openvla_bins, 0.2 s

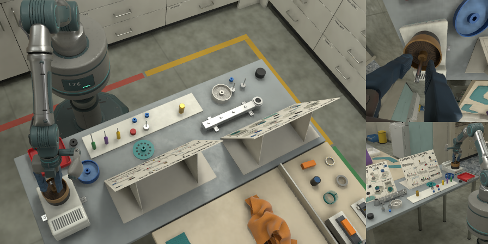R -449 232 1333, -6 76 64, 99 -2 12, 34. Base. Camera 1444, 9 -50 -86

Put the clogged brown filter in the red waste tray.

124 135 139 128 128 128 97 128 128 128
